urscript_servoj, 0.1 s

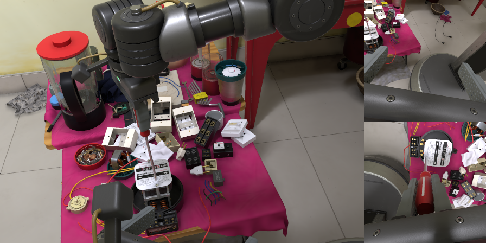R joints 12 -2 -3 77 69 -89 92, 443 -304 298, 0 0 -100, 39 -92 0, 20. L joints 59 28 -103 84 -37 33 -154, 369 46 428, -45 -74 -49, -87 50 5, 110. Torso joints 773. Camera 371 296 808, -1 -75 -66, -99 8 -9
servoj([0.2117, -0.0274, -0.0552, 1.3524, 1.2062, -1.5558, 1.5976]) # right
rq_move(208) # right
servoj([1.0298, 0.4898, -1.7950, 1.4718, -0.6469, 0.5678, -2.6812]) # left
rq_move(0) # left
set_torso([0.773])

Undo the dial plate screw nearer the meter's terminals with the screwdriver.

servoj([0.2175, -0.0285, -0.0493, 1.3465, 1.2187, -1.5533, 1.9253]) # right
rq_move(255) # right
